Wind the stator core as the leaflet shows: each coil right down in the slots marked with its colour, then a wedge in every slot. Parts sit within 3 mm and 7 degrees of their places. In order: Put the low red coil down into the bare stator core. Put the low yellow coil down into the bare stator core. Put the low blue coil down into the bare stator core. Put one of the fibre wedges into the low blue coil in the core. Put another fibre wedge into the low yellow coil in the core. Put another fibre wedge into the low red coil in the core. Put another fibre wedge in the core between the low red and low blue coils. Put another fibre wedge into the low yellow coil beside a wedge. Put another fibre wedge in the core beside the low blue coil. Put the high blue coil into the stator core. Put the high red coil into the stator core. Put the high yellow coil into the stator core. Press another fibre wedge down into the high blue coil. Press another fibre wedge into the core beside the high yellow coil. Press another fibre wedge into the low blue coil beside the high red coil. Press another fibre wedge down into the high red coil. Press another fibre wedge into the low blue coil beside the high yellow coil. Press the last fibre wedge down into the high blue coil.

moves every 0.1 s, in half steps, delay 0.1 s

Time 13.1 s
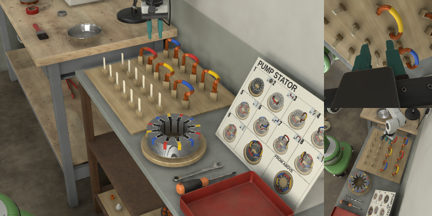C533 R489700681500600499599500513028e414639713

R508560626500462500500
R507574614500468500500
R507584597502476500500
R505578561502484500500
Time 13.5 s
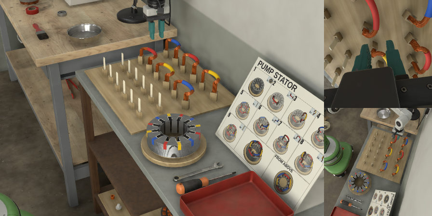C533 R490714706500600499592501538028e408647712

R503560528502492500500e508522492
R504532507502496500500e507508496
hold
R501500498
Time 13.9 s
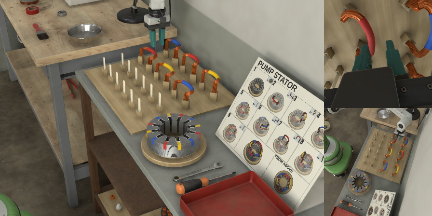C533 R491725713499600500590501544028e409652710

hold
hold
R484514502
R472532503
R476546504
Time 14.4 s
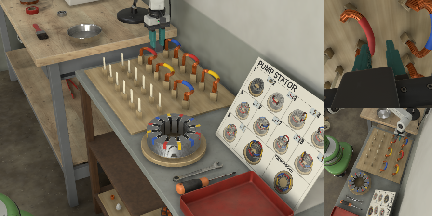C533 R490726713500600500590500544028e408653710

R490550500
R498534499
hold
hold
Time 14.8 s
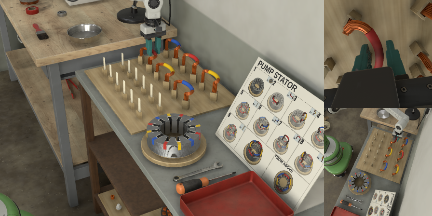C533 R486735713500600500590501544028e406658709

hold
hold
hold
R500498502
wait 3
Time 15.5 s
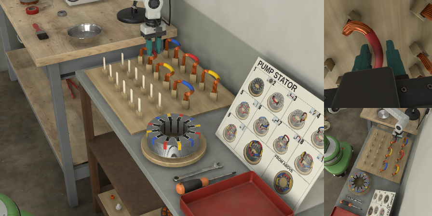C533 R487735713500600500590500544028e406658709

R500500498500500498472
hold
hold
hold
hold
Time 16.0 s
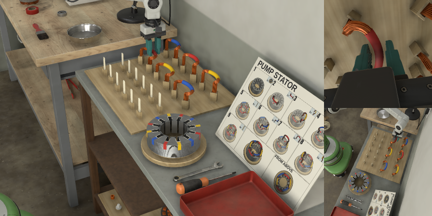C533 R487735713500600500590500544022e406658709

hold
hold
hold
R500486500
R500466500
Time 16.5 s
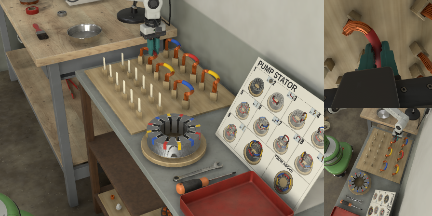C533 R486735713500600500590500544014e406658709

R502434500e498462515
R501404496e497448519
R501390477e494448518
R497402445500502502500e497456513
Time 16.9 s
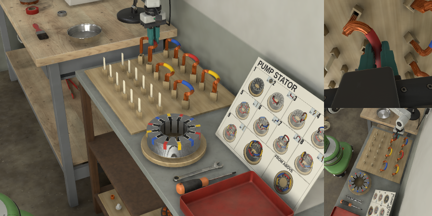C533 R487720712501600500590499544014e405652711

R498428410500514502500e506468509
R498454381500530500500e517486502
R498476367500548500500e529494499
R497490363500568500500e542494496
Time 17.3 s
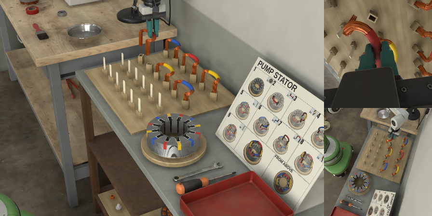C533 R486706692501600501595499530014e406645713

R499498360498586500500e554496493
R499498360498598500500e567496488
R497500361498606500500e578494483
R497498361498608500500e587494477
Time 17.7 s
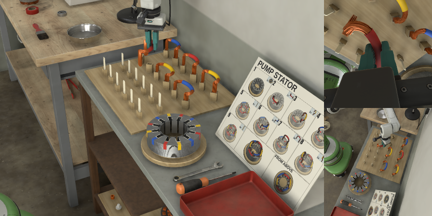C533 R486706663501600500594499467014e416644712

R497500361498608499500e595492468
R499498360498608499500
R497500363500608500500
R497498363500608500500e617494430
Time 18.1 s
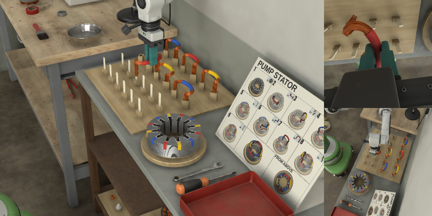C533 R486706634501600498542498409014e436643705

R497498363498608500500e614490420
R497498361498608500500e613488406
R497500361498606500500e604494396
R497498363498604500500e596494386
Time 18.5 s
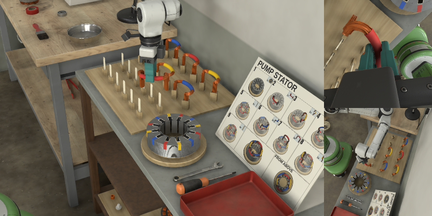C533 R485706605499600498465497406014e461641688

R496498365498594500500e584496381
R496498367498578500500e572496375
R497498387498556500500e552498393
R498498418500536498500e532500422
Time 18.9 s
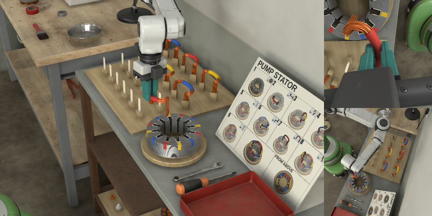C533 R485706577496600498416496445014e479640663

R499498453500518498500e517498453
R499498480
R499498496500502500500
hold
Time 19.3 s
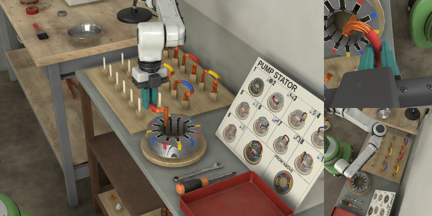C533 R485706568497600498410496456014e484640651

hold
R505516495
R507534488
R505548488500502500500
